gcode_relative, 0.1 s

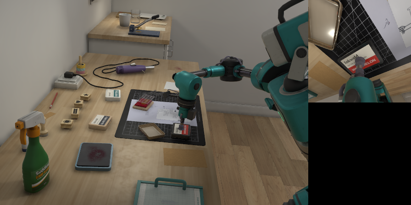R 394 -234 20, 8 3 -100, -41 -91 -6, 40. Camera 460 959 637, 3 -92 -40, -100 -7 7

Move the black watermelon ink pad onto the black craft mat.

G91 G1 X0.0 Y0.0 Z8.0 A-0.3 B-2.2 C0.0 S40.0
